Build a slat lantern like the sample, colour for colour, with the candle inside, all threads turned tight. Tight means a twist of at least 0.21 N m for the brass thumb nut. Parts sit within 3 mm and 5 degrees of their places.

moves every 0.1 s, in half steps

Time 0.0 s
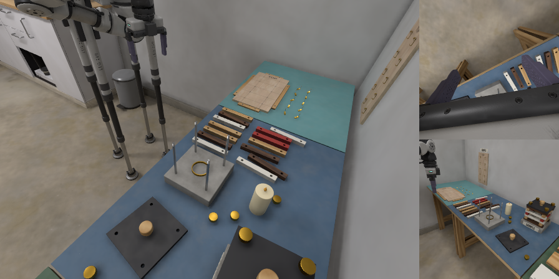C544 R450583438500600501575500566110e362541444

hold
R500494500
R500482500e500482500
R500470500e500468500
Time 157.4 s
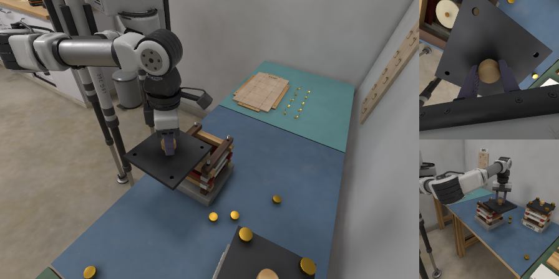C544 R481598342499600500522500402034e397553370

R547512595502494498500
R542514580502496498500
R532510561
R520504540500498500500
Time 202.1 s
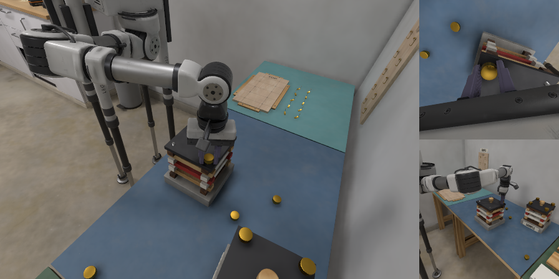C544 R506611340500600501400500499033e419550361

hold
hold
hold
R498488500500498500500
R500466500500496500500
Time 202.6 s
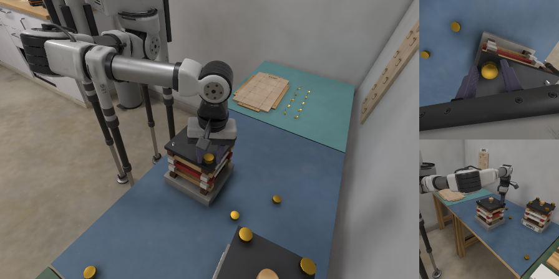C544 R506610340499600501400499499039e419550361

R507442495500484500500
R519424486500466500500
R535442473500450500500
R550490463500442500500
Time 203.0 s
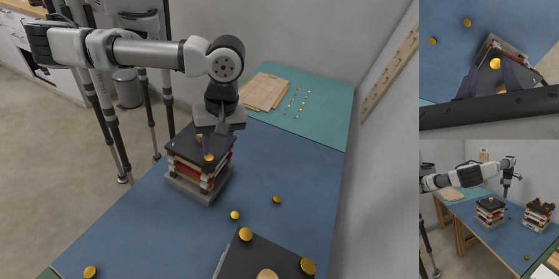C544 R510597337500600501403500474039e423545361

R552540457500440500500
R548564460500440500500
R539570466500440500500
R535572473500438500500
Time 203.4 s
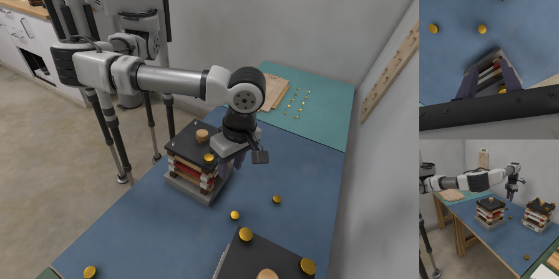C544 R520610329499600501423500437039e434553357

R531576475498438498500
R528580479498440498500
R524582480500440498500
R522586482500440500500
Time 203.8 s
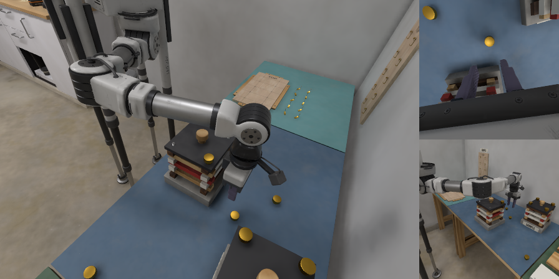C544 R525626325500600501456501410039e440563355

R518588484498442500500
R515586489498448500500
R509576493500458500500
R504560496500470500500
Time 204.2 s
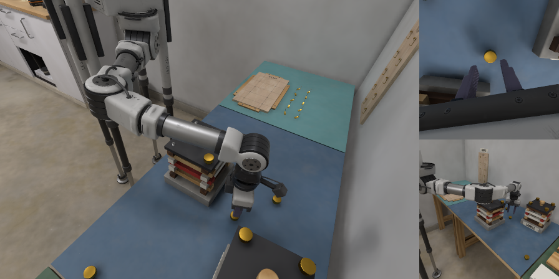C544 R528642323499600501488501401039e445572355

R500538498500482500500e498528502
R502516500
hold
hold
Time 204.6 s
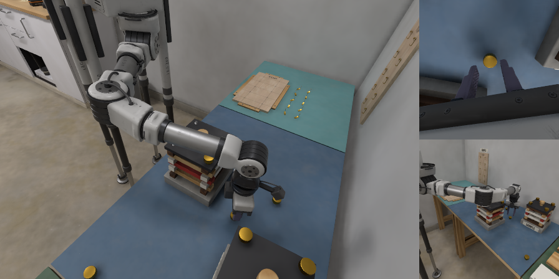C544 R528645323499600501493501400039e445575355

hold
R500520498
R500538498
R500548498
R500542500
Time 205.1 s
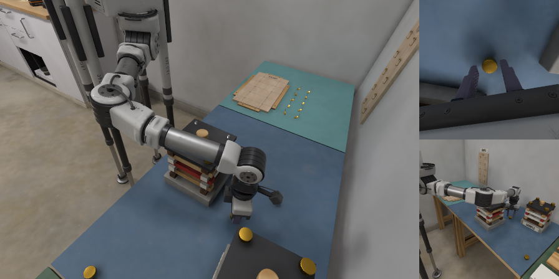C544 R528651323499600501493501400039e446578355

R500526500
hold
R500500500
hold
hold
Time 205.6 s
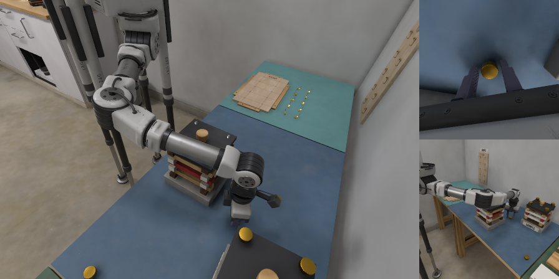C544 R528655323499600501493501400039e446580355

R500500500500500500481
hold
hold
hold
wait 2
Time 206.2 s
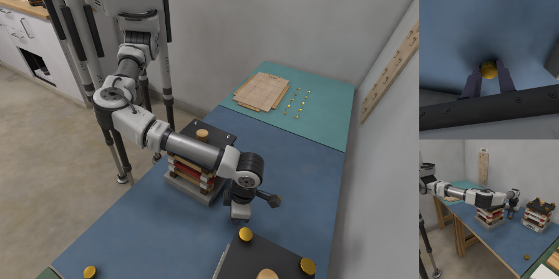C544 R528655323499600501493501400026e446580355

R500486500500496500500
R500464500500494500492
R500432500500482498500
R500406502500462498500
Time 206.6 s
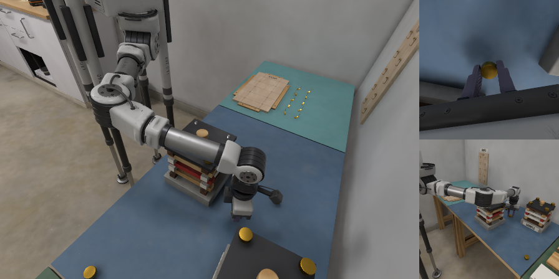C544 R528648323500600501498501400026e445577355

R497392506500446500500
R499392510500438500500
R498398516500436500500
R496404520500436500500
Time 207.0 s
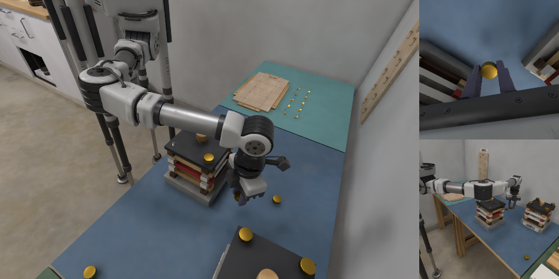C544 R528627324500600501538501407026e443566355

R495410528500436500500
R495414536500436500500
R491424547500436500500
R488434561500436502500
